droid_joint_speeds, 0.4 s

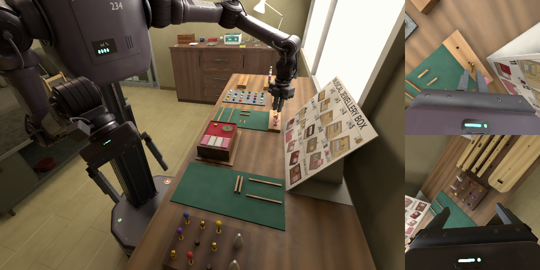R joints -15 4 -9 139 9 -88 28, 439 -181 230, 56 7 -82, -36 -88 -32, 110. L joints 76 67 -101 61 -66 7 -23, 456 559 84, 0 0 -100, 95 -32 0, 16. Torso joints 780. Base. Camera 738 -291 550, -55 59 -59, 76 65 -5

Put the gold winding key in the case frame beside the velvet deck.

[0.00, 0.00, 0.00, 0.00, 0.00, 0.00, 0.00, 0.00, -0.07, -0.05, -0.01, -0.07, 0.07, 0.03, -0.01, 0.85, 0.000, 0.000, 0.000, 0.000]
